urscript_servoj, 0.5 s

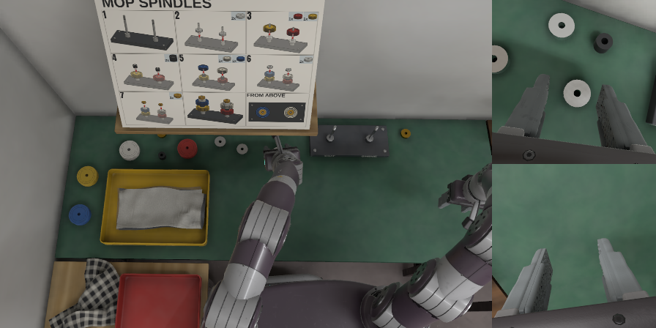R joints 42 19 4 117 0 40 -26, 318 -419 132, -1 0 -100, 26 96 0, 49. L joints -26 13 58 72 -72 17 -84, 537 24 52, 57 3 -82, 5 -100 0, 50. Torso joints 634. Base. Camera 79 144 1287, 32 -2 -95, -8 -100 -1
servoj([0.7274, 0.3325, 0.0639, 2.0458, -0.0034, 0.7044, -0.4578]) # right
rq_move(121) # right
servoj([-0.4566, 0.2318, 1.0073, 1.2593, -1.2627, 0.3002, -1.4641]) # left
rq_move(118) # left
set_torso([0.634])
set_base([0.000, 0.000, 0.0000])

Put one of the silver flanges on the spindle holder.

servoj([-0.4596, 0.2135, 1.1002, 1.1707, -1.3527, 0.3064, -1.3898]) # left
set_base([0.000, 0.000, -0.0001])
